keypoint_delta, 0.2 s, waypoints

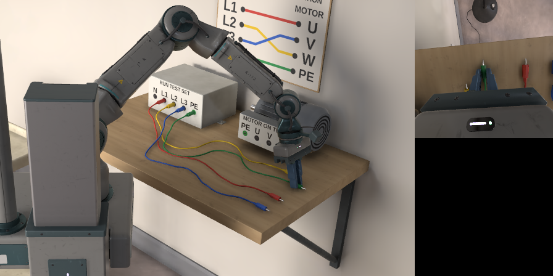R 291 849 1485, 20 96 -17, -67 0 -74, 11. Base. Camera 863, 2 44 90, 100 -5 0

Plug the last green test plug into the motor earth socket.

R499490501492500492508500508 B500500500
